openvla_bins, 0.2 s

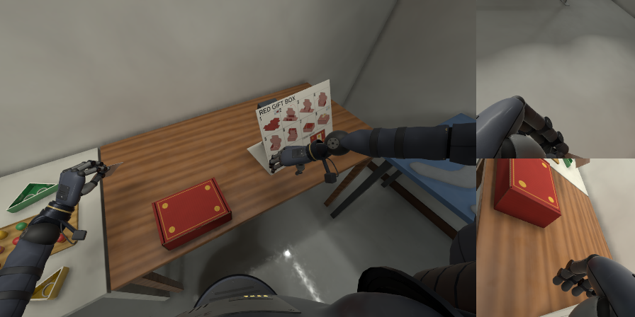R 178 48 701, -1 47 88, -99 -13 6, 75, tips 15 2 124, 21 92 126, 4 92 125, -13 93 122, -28 94 107. L -435 36 606, 27 -40 88, -13 89 44, 0, tips 12 -43 123, 21 -50 124, 4 -52 125, -12 -49 122, -28 -49 109. Base. Head -9 52. Camera 1487, 0 -62 -78

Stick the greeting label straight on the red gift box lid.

128 128 128 128 128 128 200 128 128 128 128 128 128 128 128 128 128 128 128 128 128 128 128 128 128 128 128 128 0 128 128 128 128 128 128 128 128 128 128 128 128 128 128 128 102 127 149 128 128
